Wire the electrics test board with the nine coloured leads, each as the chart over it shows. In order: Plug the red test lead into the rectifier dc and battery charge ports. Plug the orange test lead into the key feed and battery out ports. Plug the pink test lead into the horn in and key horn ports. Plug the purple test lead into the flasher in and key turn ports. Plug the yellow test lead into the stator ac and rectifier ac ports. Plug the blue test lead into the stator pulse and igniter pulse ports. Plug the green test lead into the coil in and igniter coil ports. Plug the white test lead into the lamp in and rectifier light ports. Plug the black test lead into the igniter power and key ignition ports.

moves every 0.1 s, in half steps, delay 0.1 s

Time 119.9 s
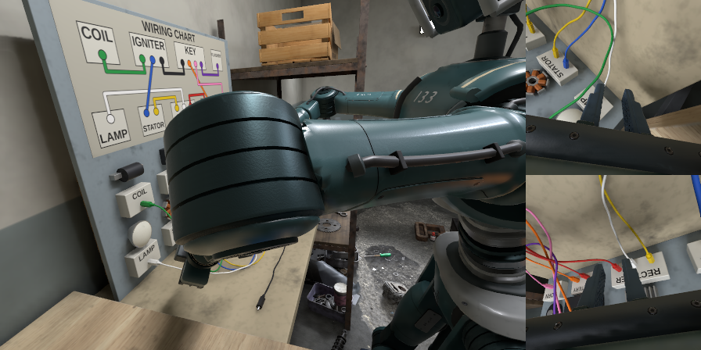C519 R472586456457580542438508422025e551514473 L453595375453570554488556418026e497512289

R573490526498538500500e521486522 L535526487485464493500e495546505
R573492538500538502500 L536522488485464493500
R571494550500536502500 L536518492487464494500
R571498560500536500500 L538514492485466493500
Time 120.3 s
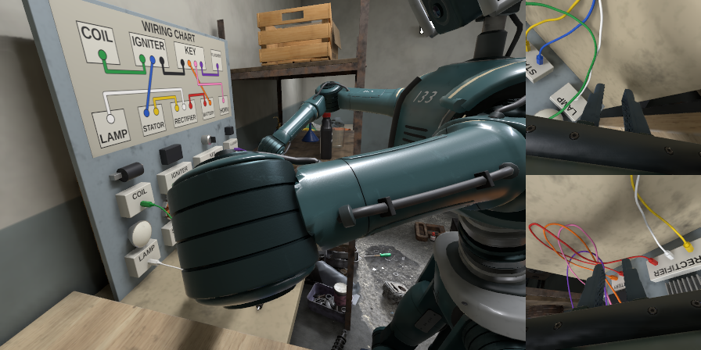C519 R487584462469580551419506442025e556511478 L461600373445577533513547412026e496520289

R568500566498538502500 L538508492483466493500
R568502568498538502500 L538502492483466493500
R569504570500536502500 L538498492483466493500e487496557
R569506572500536502500 L538494492483466491500
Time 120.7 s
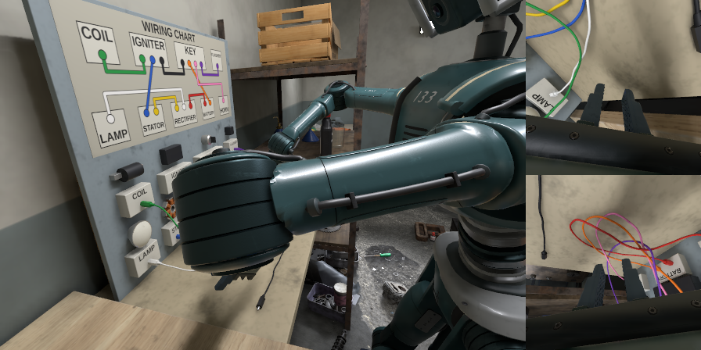C519 R502584476483581556406504466025e565511486 L469602371443582509537535414026e493522299

R567508572500536502500 L536492492483466491500
R569510572500538500500 L535492494483466491500
R569512572500538500500 L537490494483466493500
R569516574500536502500 L537490494481466491500
